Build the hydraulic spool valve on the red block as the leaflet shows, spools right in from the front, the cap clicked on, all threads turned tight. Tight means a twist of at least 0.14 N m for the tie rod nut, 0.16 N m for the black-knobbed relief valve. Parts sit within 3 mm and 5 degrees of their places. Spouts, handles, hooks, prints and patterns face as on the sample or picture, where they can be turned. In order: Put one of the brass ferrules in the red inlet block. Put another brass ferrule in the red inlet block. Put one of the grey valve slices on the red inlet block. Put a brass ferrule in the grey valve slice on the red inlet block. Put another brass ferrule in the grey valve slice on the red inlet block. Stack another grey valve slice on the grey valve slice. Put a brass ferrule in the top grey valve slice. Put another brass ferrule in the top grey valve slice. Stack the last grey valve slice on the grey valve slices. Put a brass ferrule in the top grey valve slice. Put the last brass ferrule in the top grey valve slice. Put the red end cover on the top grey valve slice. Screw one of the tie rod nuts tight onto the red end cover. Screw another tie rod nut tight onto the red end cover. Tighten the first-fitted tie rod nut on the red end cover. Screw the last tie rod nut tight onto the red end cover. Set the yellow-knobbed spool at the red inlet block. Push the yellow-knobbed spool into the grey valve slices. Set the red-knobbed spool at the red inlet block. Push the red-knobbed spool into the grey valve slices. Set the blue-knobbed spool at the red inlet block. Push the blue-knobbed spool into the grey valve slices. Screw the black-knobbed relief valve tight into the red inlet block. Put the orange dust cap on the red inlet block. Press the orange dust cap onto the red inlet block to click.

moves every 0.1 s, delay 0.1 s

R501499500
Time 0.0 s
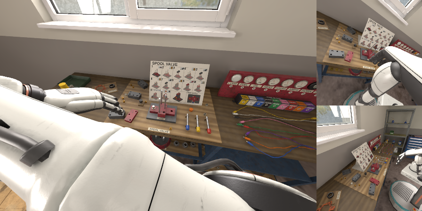C547 R438585309500600499557501582136t521485675i530648677m506649678r482650673l460647646e519537243

Ri499500500m500498500
Ri497500500m500473498r500485502l500497502
Ri494500500m501437479r501441491l502469509
Ri493500499m502423446r502417458l509424494
Rm503446439r503431425l510414454
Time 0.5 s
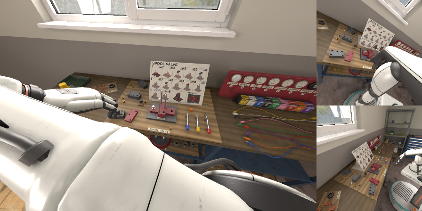C547 R438585309500600499557501582118t521485675i525648677m506599666r483607670l462626654e519537243

Rm502478457r502469435l506446436
Rm501496484l501487452
R502500500m500499491r501500492l499502479
Rr501500497l501500495
Rl501500497 B499503500
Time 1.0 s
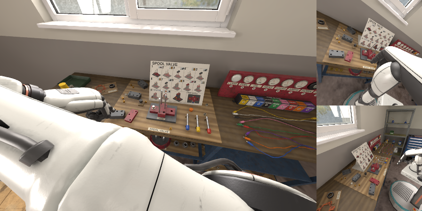C547 R438585309500600499557500582097t521484675i522643678m509562608r486557596l469555588e519537243

Rl501500497 B497510500
Rl501501498 B495520500
Rl501501498 B492530500
B490539500
B487547500
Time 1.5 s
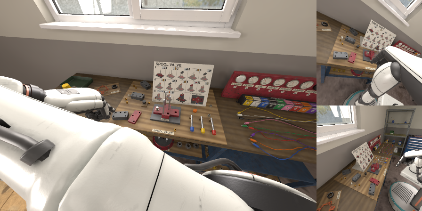C546 R438585309500600499557501582097t521484675i522643678m508562606r486557594l470556585e521537243

B486554499
B484559499
B483562500
B483565500
B483566500
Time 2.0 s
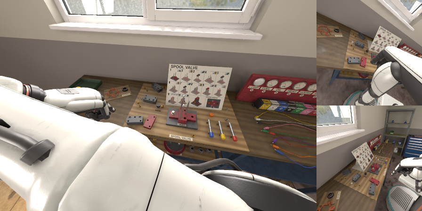C546 R438585309500600499557501582097t521484675i522643678m508562606r486557594l470556585e523537242

B483565500
B483562499
B485558499
B486552500
B488546500
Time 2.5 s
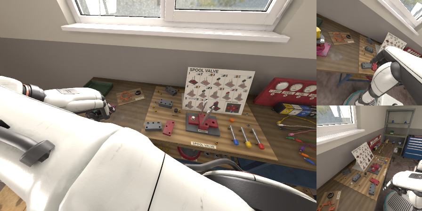C547 R438585309500600499557500582097t521484675i522643678m508562606r486557594l470556585e522537242

B490538500
B492529500
B495519500
B497509500
hold
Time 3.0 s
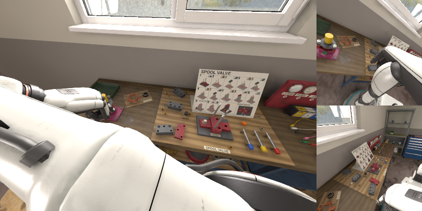C547 R439585308500600499557500582097t521484675i522643678m508562606r486557594l470556585e521536243

hold
hold
hold
R501501500
R502505500e499507500
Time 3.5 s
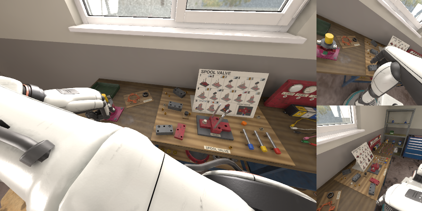C547 R438585309500600499557500582097t521484675i522643678m508562606r486557594l470556585e519537243

R502514500e499516500
R501521500e499522500
R501523500e499522500
R501521500e499521500
R502516500e499521501
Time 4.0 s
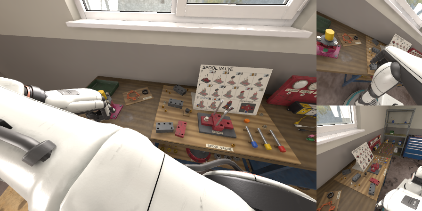C547 R438586309500600499557500582097t521484675i522643678m508562606r486557594l470556585e520535243

R502508500e499513501
hold
hold
hold
hold
R503495501t500501500i499500500
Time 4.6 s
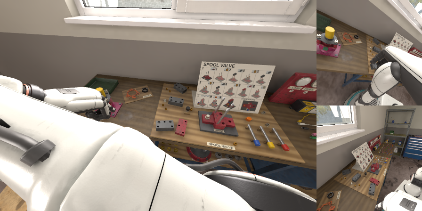C547 R438585309500600499557501582097t521484675i522643678m508562606r486557594l470556585e520537243

R506493504500501501500t500507501i500495500
R514500511501503502500t500512501i500490500
R522512517502504502500t500515501i500489500
R526517520503505502500t500513500i500490499
R526517521503505503500t500513500i500489500
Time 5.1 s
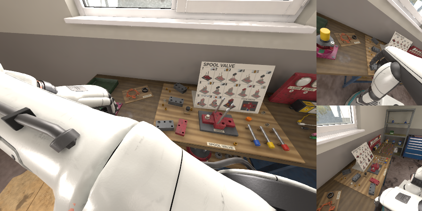C547 R443586313498600501560501580079t522497677i522633678m508562606r486557594l470556585e523535243

R526517521503505503500t500513500i500489500
R525517520503505502500t500513500i500487500
R525517520503505501500t500511500i500488495
R525517521503505502500t500509496i500488488
R525517520503505502500t500509490i502488480
